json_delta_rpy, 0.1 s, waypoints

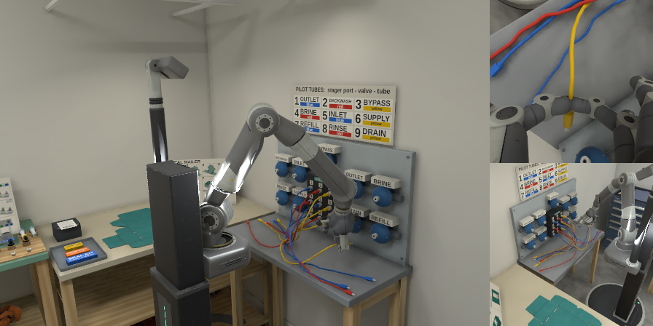R 511 -194 118, 22 25 -94, 49 81 33, 0, tips 0 -12 157, 30 95 176, 0 7 160, -30 95 176. Base. Camera -611 -1155 810, 56 80 -23, 81 -58 -4

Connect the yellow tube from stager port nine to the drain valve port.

{"arm": {"position": {"x": 14.1, "y": 23.9, "z": 12.3}, "rotation": {"roll": 7.2, "pitch": -4.7, "yaw": 9.9}, "thumb": {"thumb_x": 0.0, "thumb_y": 11.8, "thumb_z": -7.0}, "index": {"index_x": 0.0, "index_y": -0.8, "index_z": 0.3}, "middle": {"middle_x": 0.0, "middle_y": -20.0, "middle_z": -13.0}, "ring": {"ring_x": 0.0, "ring_y": -0.4, "ring_z": 0.2}}, "base": {"forward": -0.3, "left": 0.0, "turn_left": 0.0}}
